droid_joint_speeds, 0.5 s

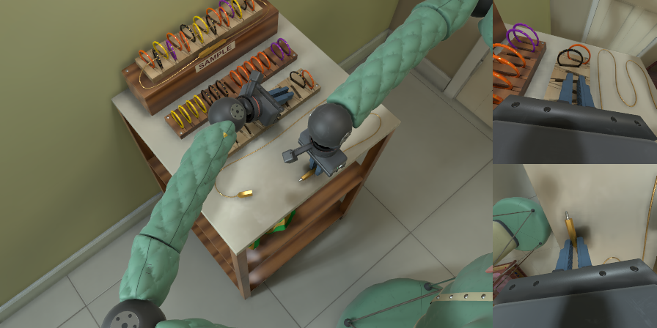R joints 93 31 -92 125 91 -88 10, 567 17 26, 0 0 -100, 100 -10 0, 10. L joints 84 38 -92 102 -46 34 -59, 765 -72 37, -5 -90 -43, -100 5 0, 10. Torso joints 481. Camera 337 423 1017, 32 -26 -91, -67 -74 -2

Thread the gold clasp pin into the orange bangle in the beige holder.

[0.04, 0.35, 0.01, -0.05, 0.05, -0.03, -0.43, 1.00, 0.00, 0.00, 0.00, 0.00, 0.00, 0.00, 0.00, 0.91, 0.002]
